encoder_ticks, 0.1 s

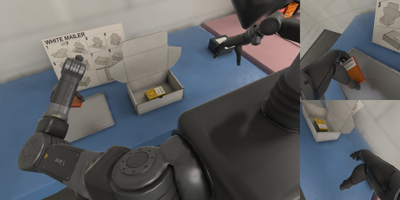R joints 22 81 -20 114 85 -56 -4, 423 -360 931, 0 1 -100, 86 50 0, 96, tips 15 -10 124, 21 105 125, 4 104 126, -12 105 121, -28 103 103. L joints 59 43 -52 82 27 -99 88, 571 398 878, 1 0 -100, -42 -91 -1, 89, tips 16 10 124, 21 -94 125, 4 -94 125, -12 -94 122, -27 -91 108. Torso joints 285. Base. Camera -39 228 1454, 59 -22 -77, -41 -91 -6
2294,2966,1823,3345,3010,1411,2001,96,15,-10,124,21,105,125,4,104,126,-12,105,121,-28,103,103,2722,2539,1453,2976,2350,925,3046,89,16,10,124,21,-94,125,4,-94,125,-12,-94,122,-27,-91,108,285,0,0,2048

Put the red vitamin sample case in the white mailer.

2294,2967,1824,3346,3010,1411,2002,96,15,-10,124,21,105,124,4,104,126,-12,105,122,-28,104,102,2687,2608,1435,3155,2396,963,2985,75,15,-26,127,21,-74,126,5,-83,125,-12,-88,122,-27,-91,108,284,0,0,2048
